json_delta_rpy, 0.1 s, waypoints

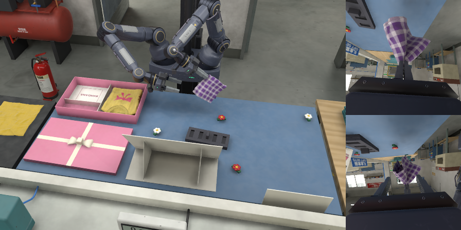R 457 15 168, -1 98 -22, -100 -1 0, 70. L 447 157 248, 0 81 -58, -100 0 0, 2. Base. Camera 1776 214 1213, -72 -12 -69, -17 98 0

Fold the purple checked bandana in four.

{"right": {"position": {"x": 0.2, "y": -0.1, "z": -0.3}, "rotation": {"roll": -0.5, "pitch": 0.0, "yaw": -0.3}}, "left": {"position": {"x": 0.0, "y": -0.4, "z": -0.1}, "rotation": {"roll": -0.5, "pitch": -0.1, "yaw": 0.0}, "grip": 0.00}, "base": {"forward": 0.0, "left": -0.2, "turn_left": 0.0}}
